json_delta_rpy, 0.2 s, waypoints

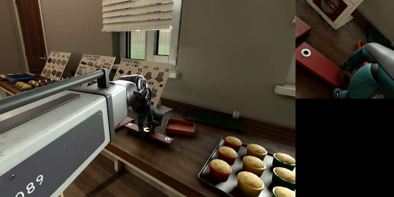R 682 124 26, 1 1 -100, 100 -6 0, 37, tips 14 21 122, 24 73 123, 6 73 123, -8 29 65, -17 31 57. Base. Camera 226 -151 331, 81 50 -30, 53 -85 4

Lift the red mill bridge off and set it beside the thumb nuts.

{"arm": {"position": {"x": -0.1, "y": 0.0, "z": -0.5}, "rotation": {"roll": 0.3, "pitch": 0.2, "yaw": 0.4}, "grip": 0.53, "thumb": {"thumb_x": 1.0, "thumb_y": -6.6, "thumb_z": 0.0}, "index": {"index_x": 0.0, "index_y": 6.6, "index_z": 0.0}, "middle": {"middle_x": 0.0, "middle_y": 7.6, "middle_z": 0.0}, "ring": {"ring_x": -0.1, "ring_y": 0.5, "ring_z": 5.0}, "little": {"little_x": 0.0, "little_y": 0.0, "little_z": 4.5}}, "base": {"forward": -0.3, "left": -0.2, "turn_left": 0.0}}
